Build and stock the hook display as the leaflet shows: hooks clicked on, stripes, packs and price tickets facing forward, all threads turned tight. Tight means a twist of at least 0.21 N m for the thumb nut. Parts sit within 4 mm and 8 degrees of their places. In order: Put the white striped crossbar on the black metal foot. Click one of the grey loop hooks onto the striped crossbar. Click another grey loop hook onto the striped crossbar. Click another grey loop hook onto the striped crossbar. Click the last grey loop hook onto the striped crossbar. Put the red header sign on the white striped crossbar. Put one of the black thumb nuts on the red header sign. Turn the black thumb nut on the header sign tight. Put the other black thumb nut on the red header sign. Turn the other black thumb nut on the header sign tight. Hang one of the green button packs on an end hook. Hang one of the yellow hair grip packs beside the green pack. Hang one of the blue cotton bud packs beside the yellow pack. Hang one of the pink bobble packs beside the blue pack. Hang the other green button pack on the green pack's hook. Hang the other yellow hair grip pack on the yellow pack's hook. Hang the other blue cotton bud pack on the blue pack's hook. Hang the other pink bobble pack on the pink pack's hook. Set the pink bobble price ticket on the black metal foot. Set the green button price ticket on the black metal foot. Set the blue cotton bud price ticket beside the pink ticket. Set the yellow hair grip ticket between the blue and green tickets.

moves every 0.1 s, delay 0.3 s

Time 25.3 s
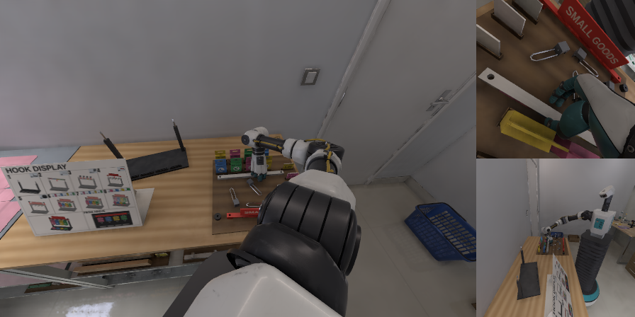C548 R529671376497598521510521403028t515524624i524567625m507568625r490540566l479539559e564589328 E444546

R499499500495500499500
R499499499t500502500
hold
hold
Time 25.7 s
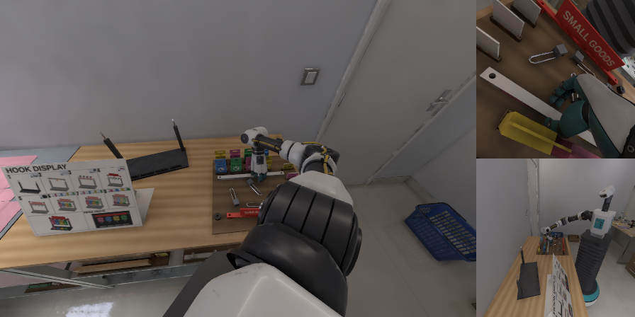C548 R529671376498599514510514401027t515525624i524568625m507568625r490540566l479539559e559596328 E444546

Rt501506500i498493500m497492500
Rt501513499
Ri498493500
Rt501509499i499496500m500497500
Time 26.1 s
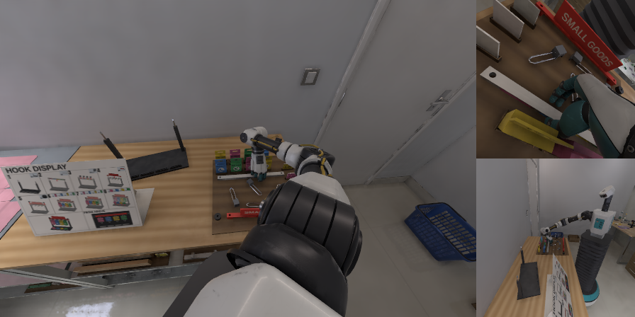C548 R529671376499599512510512401025t515526625i523567625m506567625r490540566l479539559e558597328 E444546

Rt501508499i499494500m500495500
Ri498491499m501492499
Ri498489498m501490498
Ri499488496m501490496
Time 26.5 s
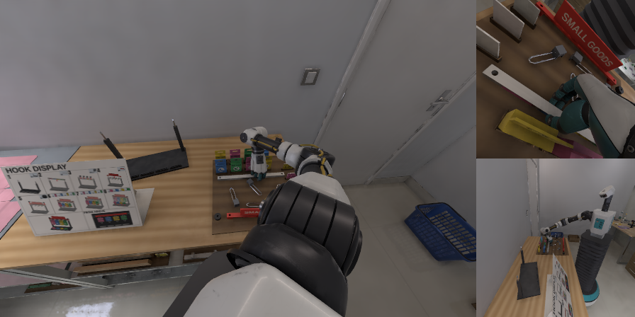C548 R529671376499599512510512401016t515531625i521562626m504562626r490540566l479539559e558597328 E444546

Ri500491497m500490495
Ri501497498m500492495
hold
hold
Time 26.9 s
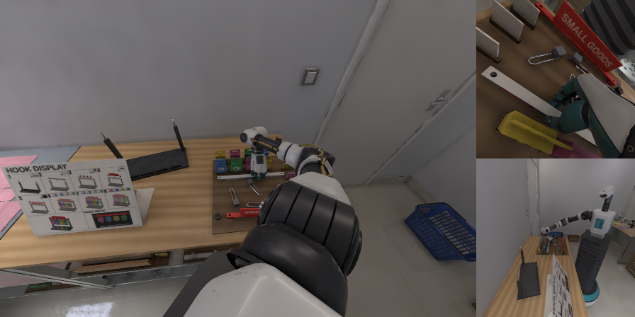C548 R529671376499599512510512401015t515528626i520558626m504558626r490540566l479539559e559597328 E444546

R499487499500500504500i500501500m500502500
R497473497499500506500m500503500
R487459490496501504500m499503500
R476452484493503501500i500496498m499499499
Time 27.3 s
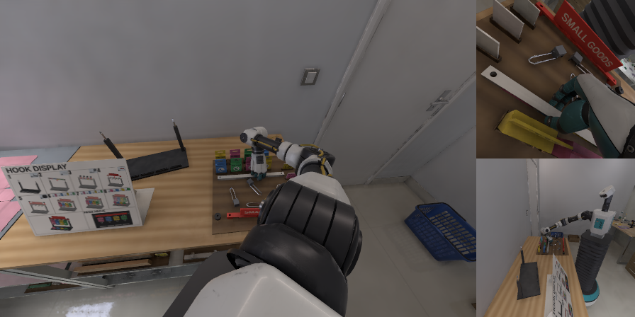C548 R529670376497599512510512401016t516528626i521560626m504559625r490540566l479539559e560594328 E444546

R467446484493507500500i500491497m500496498
R463444488494512499500m501492498
R463444497496519499500
R464448506498525499500
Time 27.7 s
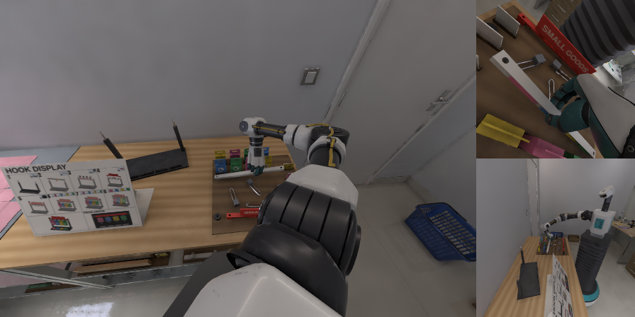C548 R520652371494600506505506400016t516532626i521563626m503562625r490540566l479539559e563576334 E444546

R469458515500529498500m500501500
R473468520501531497500
R477476523501531497500t503509498i500495499
R478480525502530497500t504509498
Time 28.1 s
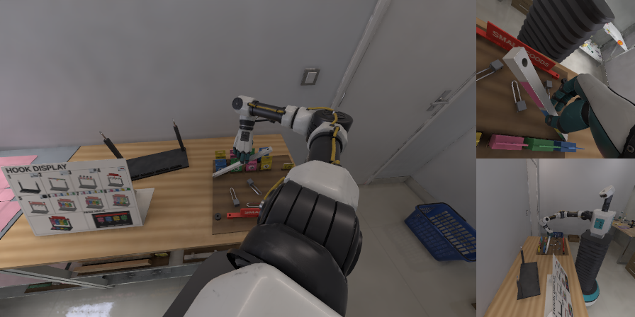C548 R506631374498600504471503404014t514530626i522560625m504559625r490540566l479539559e561571337 E444546

R478482526503530496500t505509498
R478483526503530496500t505508498
R479485523503528496500
R479487520503525497500
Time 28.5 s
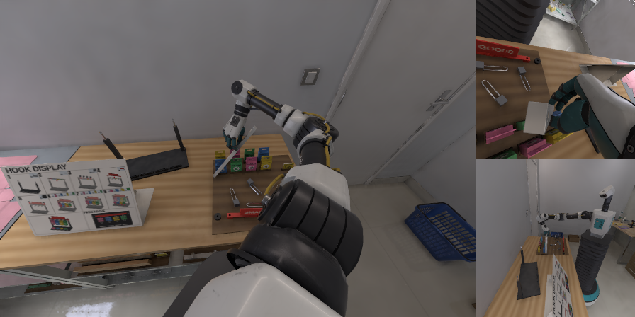C548 R497623384506600505433507426015t513531625i523561626m504560625r490540566l479539559e553580338 E444546

R481490515503520498500
R485491511502515498500
R492494505
R497497501501502500500
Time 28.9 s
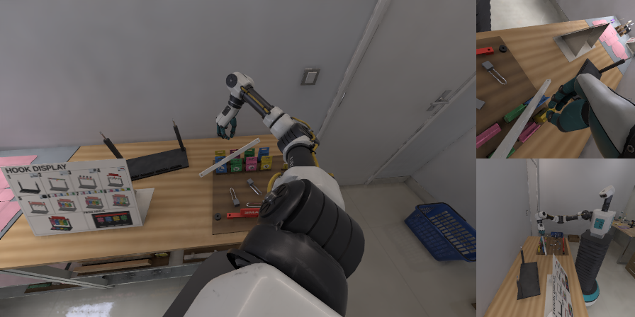C548 R489618394512599504411513455004t518538624i522555624m504560625r490540566l479539559e544586340 E444546

hold
R501499498
hold
R500498498
